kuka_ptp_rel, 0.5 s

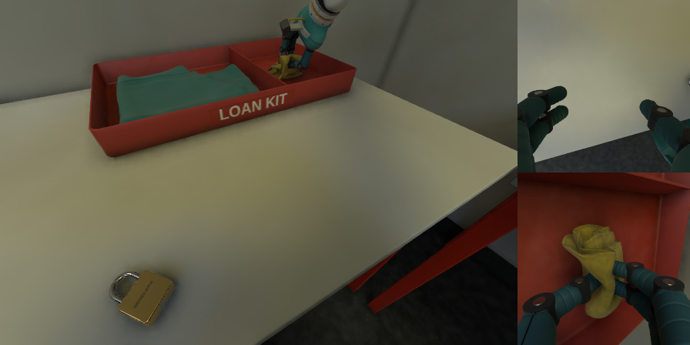R joints 92 74 -128 78 61 -13 73, 594 -520 855, 62 -13 -78, 76 -17 63, 5, tips 0 -10 144, 12 12 146, -12 12 146. L joints 60 64 -38 118 82 -97 119, 425 219 987, 15 -10 -98, -52 -85 1, 78, tips 0 48 146, 12 -47 147, -12 -47 147. Torso joints 487. Base. Head -40 45. Camera 171 -52 1046, 54 -46 -71, -64 -77 0

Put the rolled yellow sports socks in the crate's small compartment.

R: PTP_REL {A1 -5.68, A2 2.49, A3 7.65, A4 2.75, A5 -14.44, A6 -2.72, A7 9.75}
R: GRIP(0.0)
L: PTP_REL {A1 -0.20, A2 -0.13, A3 -0.18, A4 -0.25, A5 -0.11, A6 0.12, A7 -0.19}
L: GRIP(78.4)
SET_torso({t1 0.9})
